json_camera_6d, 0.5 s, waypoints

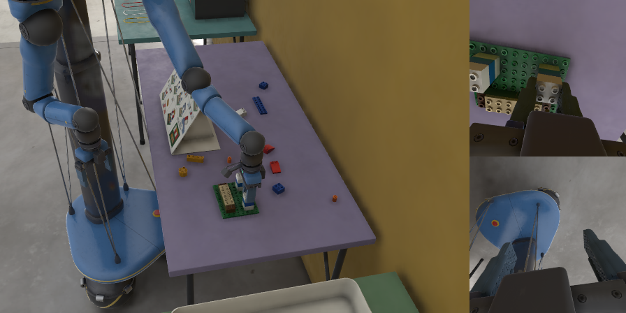R -457 59 1600, -4 76 65, -61 49 -62, 94. L 47 129 1619, -3 76 65, 24 64 -73, 30. Base. Camera 1969, 4 -76 -65
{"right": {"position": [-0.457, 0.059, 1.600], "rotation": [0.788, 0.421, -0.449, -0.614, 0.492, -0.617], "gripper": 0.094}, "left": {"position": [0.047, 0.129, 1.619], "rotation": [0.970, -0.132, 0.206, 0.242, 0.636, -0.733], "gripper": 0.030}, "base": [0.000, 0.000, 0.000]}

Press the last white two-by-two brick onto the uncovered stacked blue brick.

{"right": {"position": [-0.455, 0.060, 1.599], "rotation": [0.788, 0.423, -0.447, -0.614, 0.492, -0.617], "gripper": 0.094}, "left": {"position": [0.046, 0.133, 1.624], "rotation": [0.970, -0.129, 0.208, 0.242, 0.638, -0.731], "gripper": 0.001}, "base": [0.000, 0.000, 0.000]}
